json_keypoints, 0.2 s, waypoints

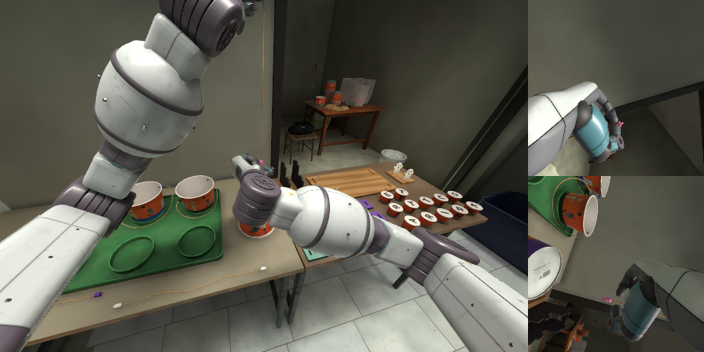R 731 11 1109, 84 -48 -26, 53 84 12, 10, tips 24 36 133, 26 79 135, 9 54 93. L 778 -1 1525, 63 -74 25, -78 -62 12, 0, tips 25 -45 133, 28 -69 135, 9 -56 79. Base. Head 0 35. Camera 222 0 1415, 82 0 -57, 0 -100 0
{"right": {"points": [630.6, 69.6, 1139.6, 723.0, -1.3, 1106.9, 739.0, 24.2, 1110.7], "thumb": [24.2, 36.2, 133.3], "index": [26.2, 79.4, 135.1], "middle": [8.6, 54.5, 92.9]}, "left": {"points": [702.7, 87.2, 1494.4, 770.0, -7.6, 1525.9, 785.5, 4.7, 1523.4], "thumb": [25.4, -44.6, 132.9], "index": [28.3, -68.9, 135.2], "middle": [8.7, -55.8, 78.7]}, "base": [0.0, 0.0, 0.000], "head": [0.002, 0.610]}

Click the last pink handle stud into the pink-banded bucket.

{"right": {"thumb": [24.2, 36.5, 133.2], "index": [26.2, 79.4, 135.0], "middle": [7.7, 54.5, 92.9]}, "left": {"thumb": [26.7, -52.6, 129.1], "index": [29.3, -61.0, 130.8], "middle": [8.7, -55.9, 78.7]}}
